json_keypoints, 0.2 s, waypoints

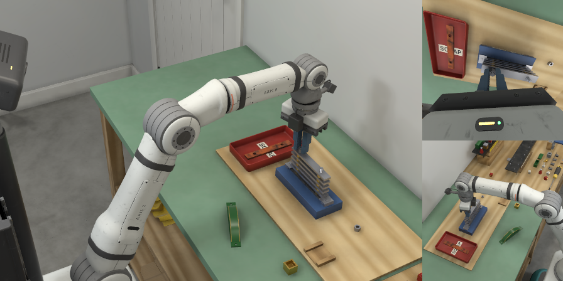R 634 62 130, 0 0 -100, 32 -95 0, 13. Base. Camera -149 -980 1154, 36 70 -62, 89 -46 -1
{"arm": {"points": [634.1, 62.0, 249.9, 628.9, 77.8, 129.9, 639.3, 46.4, 129.9]}, "base": [0.0, 0.0, 0.000]}

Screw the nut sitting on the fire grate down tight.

{"arm": {"points": [634.1, 62.1, 250.0, 626.4, 81.3, 130.0, 641.6, 43.2, 130.0]}, "base": [-0.3, 0.0, 0.000]}
